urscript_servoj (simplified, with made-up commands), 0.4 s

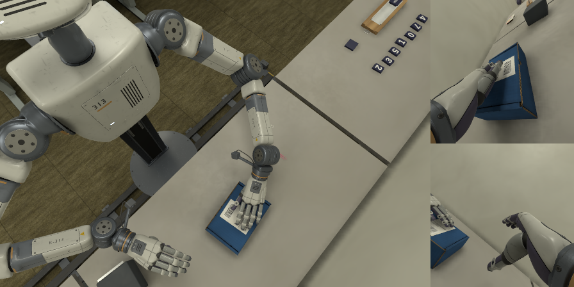R joints 47 72 -90 126 -57 -42 120, 501 -192 191, 68 30 -67, 62 27 74, 96, tips 15 -12 123, 21 106 124, 4 106 125, -12 107 122, -28 104 102. L joints 33 37 -53 88 -101 41 138, 549 95 35, 12 -22 -97, -43 87 -25, 29, tips 56 -104 74, 27 -144 97, 4 -153 102, -18 -145 97, -40 -123 85. Torso joints 768. Base. Camera 550 -53 1013, -24 23 -94, 72 70 -2
right: servoj([0.8151, 1.2498, -1.5651, 2.2040, -0.9942, -0.7247, 2.0910])
right: rq_move(0)
right: set_thumb([0.015, -0.012, 0.123])
right: set_index([0.021, 0.106, 0.124])
right: set_middle([0.004, 0.106, 0.125])
right: set_ring([-0.012, 0.107, 0.122])
right: set_little([-0.028, 0.104, 0.102])
left: servoj([0.5807, 0.6500, -0.9174, 1.5357, -1.7576, 0.7073, 2.4173])
left: rq_move(177)
left: set_thumb([0.056, -0.104, 0.074])
left: set_index([0.027, -0.144, 0.097])
left: set_middle([0.004, -0.153, 0.102])
left: set_ring([-0.018, -0.145, 0.097])
left: set_little([-0.040, -0.123, 0.085])
set_torso([0.768])
set_base([0.000, 0.000, 0.0000])

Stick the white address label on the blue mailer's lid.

right: servoj([0.8137, 1.2502, -1.5648, 2.2055, -0.9954, -0.7272, 2.0900])
left: servoj([0.5103, 0.7249, -0.9256, 1.7261, -1.8927, 0.6855, 2.5904])
left: rq_move(178)
left: set_thumb([0.056, -0.104, 0.075])
left: set_index([0.026, -0.144, 0.097])
left: set_ring([-0.018, -0.144, 0.097])
set_base([0.000, 0.000, -0.0001])
